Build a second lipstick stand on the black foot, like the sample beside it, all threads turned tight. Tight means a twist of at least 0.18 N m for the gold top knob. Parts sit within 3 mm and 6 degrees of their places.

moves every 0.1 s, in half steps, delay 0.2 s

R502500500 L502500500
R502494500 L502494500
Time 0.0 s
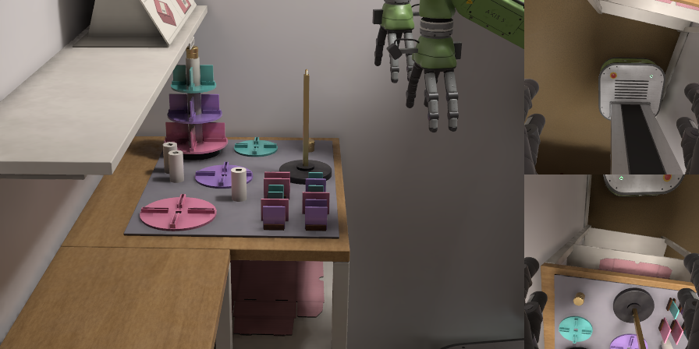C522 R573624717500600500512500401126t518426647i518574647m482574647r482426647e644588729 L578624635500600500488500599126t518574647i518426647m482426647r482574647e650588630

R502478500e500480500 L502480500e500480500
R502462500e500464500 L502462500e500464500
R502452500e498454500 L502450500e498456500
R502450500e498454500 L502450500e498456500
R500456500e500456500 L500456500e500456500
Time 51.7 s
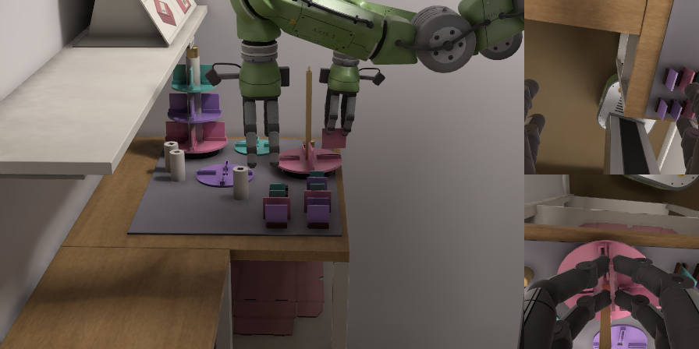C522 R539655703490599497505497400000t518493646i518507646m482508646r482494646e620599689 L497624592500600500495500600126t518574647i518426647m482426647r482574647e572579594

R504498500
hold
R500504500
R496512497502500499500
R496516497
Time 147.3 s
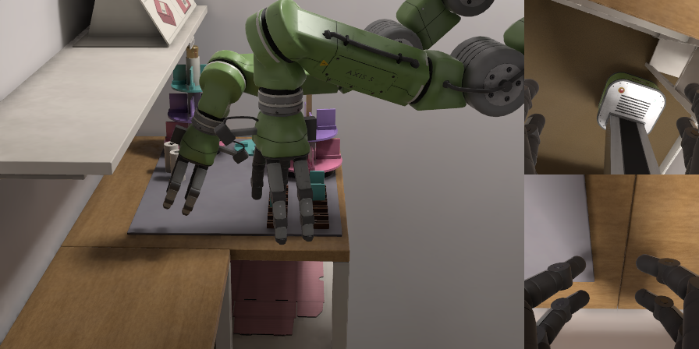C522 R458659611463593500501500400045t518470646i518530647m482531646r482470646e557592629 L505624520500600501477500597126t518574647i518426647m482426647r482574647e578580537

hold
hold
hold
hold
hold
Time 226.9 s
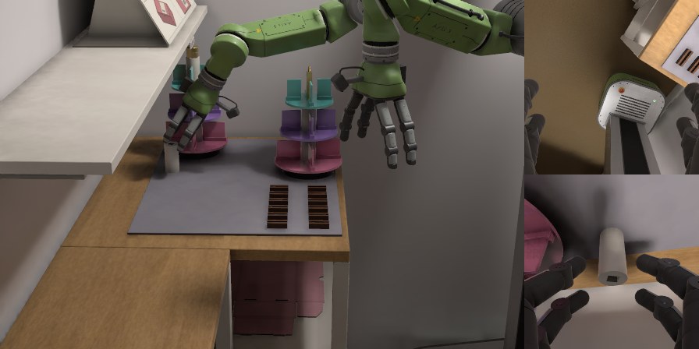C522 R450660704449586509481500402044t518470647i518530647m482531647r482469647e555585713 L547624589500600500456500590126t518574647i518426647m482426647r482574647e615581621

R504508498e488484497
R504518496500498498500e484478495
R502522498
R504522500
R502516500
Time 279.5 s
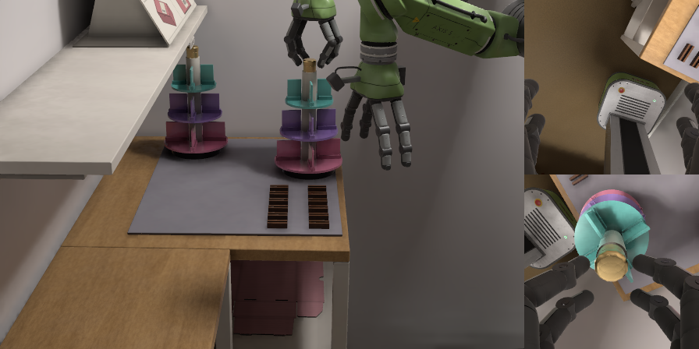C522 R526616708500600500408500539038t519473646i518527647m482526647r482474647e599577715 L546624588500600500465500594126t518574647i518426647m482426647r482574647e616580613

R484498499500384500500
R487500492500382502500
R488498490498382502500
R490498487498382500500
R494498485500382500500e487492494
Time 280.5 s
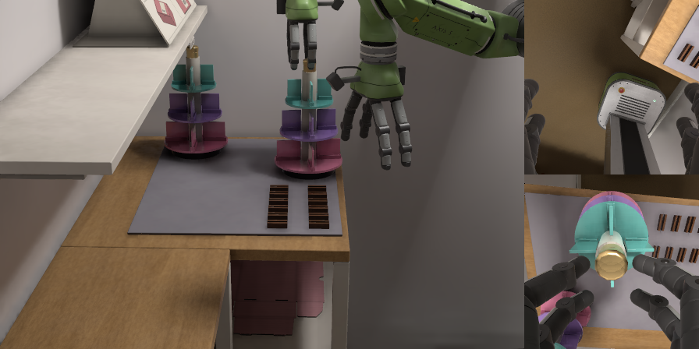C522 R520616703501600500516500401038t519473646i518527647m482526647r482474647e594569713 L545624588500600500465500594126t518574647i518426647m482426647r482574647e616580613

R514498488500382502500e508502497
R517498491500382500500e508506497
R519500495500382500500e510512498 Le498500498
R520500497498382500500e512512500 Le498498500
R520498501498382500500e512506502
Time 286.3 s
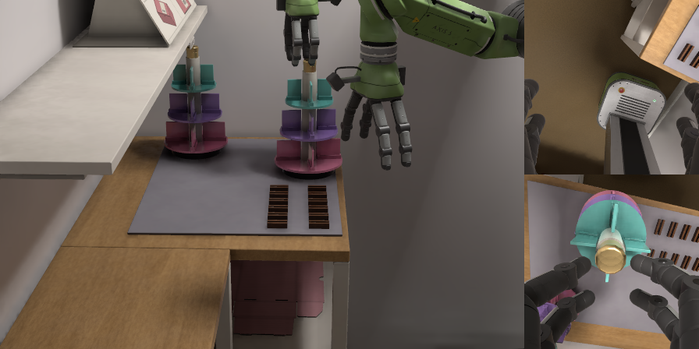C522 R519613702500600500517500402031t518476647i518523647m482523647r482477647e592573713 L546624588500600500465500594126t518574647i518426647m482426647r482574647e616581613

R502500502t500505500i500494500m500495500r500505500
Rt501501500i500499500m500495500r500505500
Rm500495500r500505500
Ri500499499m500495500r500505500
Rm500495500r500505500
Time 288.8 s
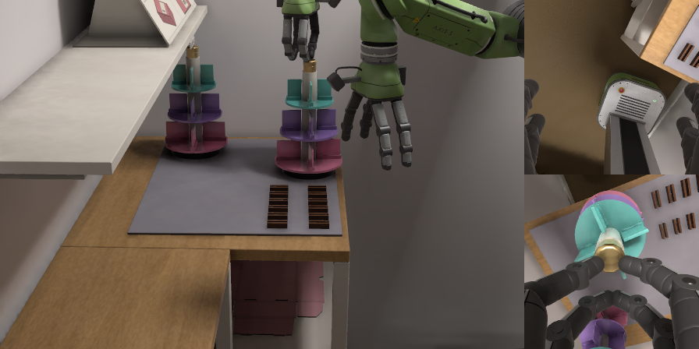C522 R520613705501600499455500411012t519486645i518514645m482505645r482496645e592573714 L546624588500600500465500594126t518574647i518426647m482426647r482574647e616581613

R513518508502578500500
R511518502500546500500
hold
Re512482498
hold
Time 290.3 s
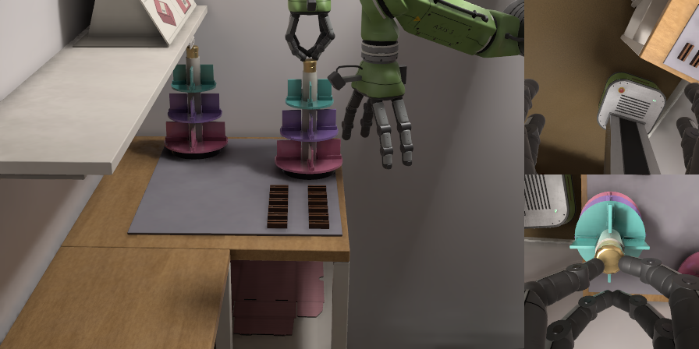C522 R524613708500600499400500497012t517486645i518514645m482505645r482496645e597574715 L546623588500600500465500594126t518574647i518426647m482426647r482574647e616580613

hold
hold
hold
hold
hold
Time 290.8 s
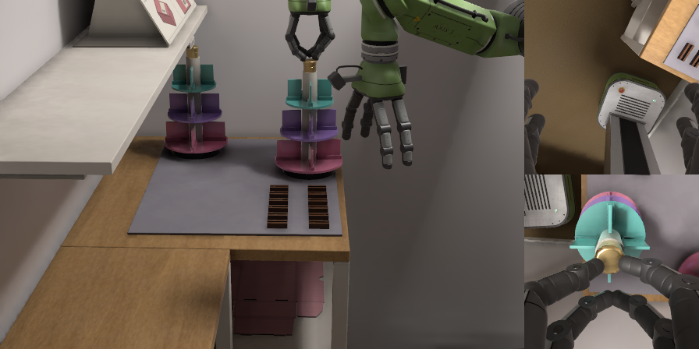C522 R524613708500600499400500497012t517486645i518514645m482505645r482496645e596574715 L546623588500600500465500594126t518574647i518426647m482426647r482574647e616580613

hold
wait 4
R502502500t501522488i500466479m500468476r500532476
R502486500t501513494i500479490m500483489r500516489e502480498
R502470498t501496501i500501500m500509500r500490500e502468498
R503456493500500502500t501485502i500515502m500523502r500476502
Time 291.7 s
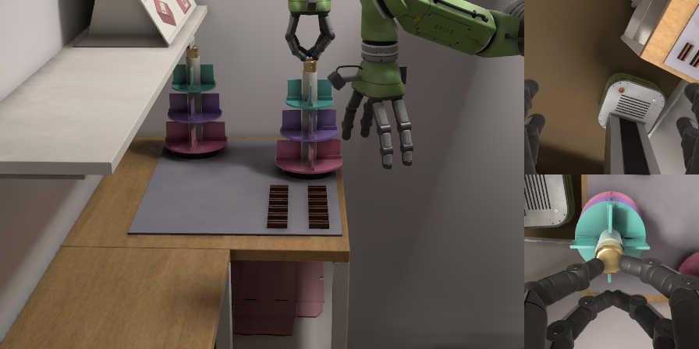C522 R524613708500600499400500497012t517486645i518514645m482505645r482496645e596574715 L546624588500600500465500594126t518574647i518426647m482426647r482574647e616580613

R513460482500490500500t501474504i500529505m500528502r500471502
R520472462500480500500
R529490439500468500500
R536504423500458500500m500505500e521510480
R542512418500454500500e521522480 Le498500498
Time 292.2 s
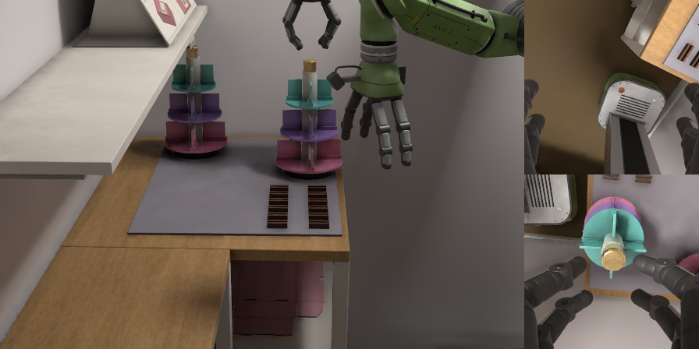C522 R526605702500600500401500488049t518467646i518532647m482531646r482468647e599567713 L546623588500600500465500594126t518574647i518426647m482426647r482574647e616580613

R542514422500458500500e522518482
R537510437500466500500e516510485
R528504457498476498500e509506491 Le498500500
R517502479498488498500
hold
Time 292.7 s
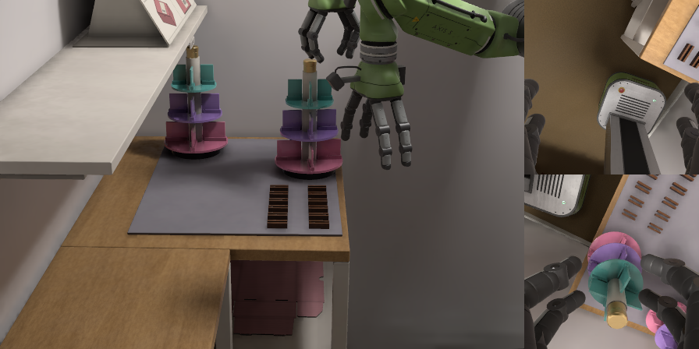C522 R535607684500600501410500455052t519466646i518534647m482534646r482466646e603570709 L546624588500600500465500594126t518574647i518426647m482426647r482574647e616580613

hold
R500500502500500500500
hold
hold
hold
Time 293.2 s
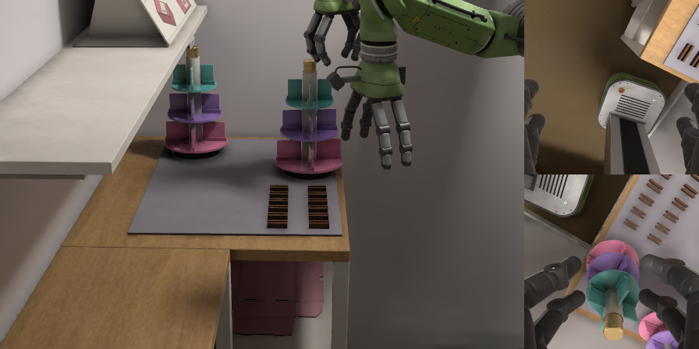C522 R537608682501600500413500450052t519466646i518534647m482534646r482466646e604571709 L546624588500600500465500594126t518574647i518426647m482426647r482574647e616580613

hold
hold
hold
hold
hold
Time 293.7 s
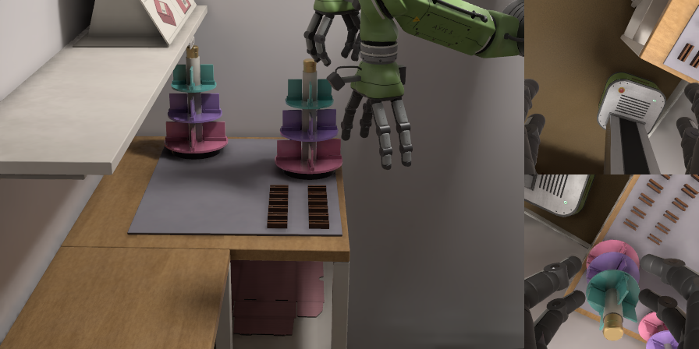C522 R537608681500600500413500450052t519466646i518534647m482534646r482466646e604571709 L546624588500600500465500594126t518574647i518426647m482426647r482574647e616580613

hold
hold
hold
hold
hold
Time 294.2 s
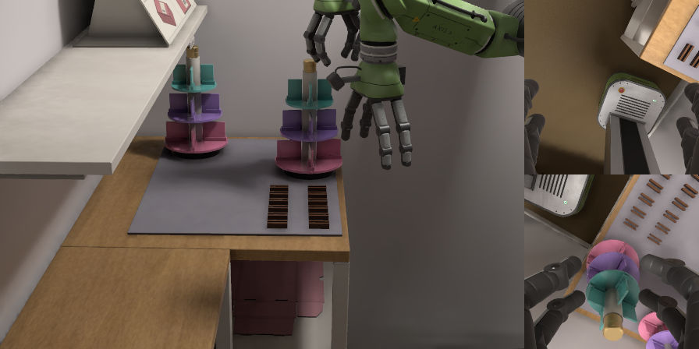C522 R537608681501600500413500450052t519466646i518534647m482534646r482466646e604571709 L546624588500600500465500594126t518574647i518426647m482426647r482574647e616580613

done
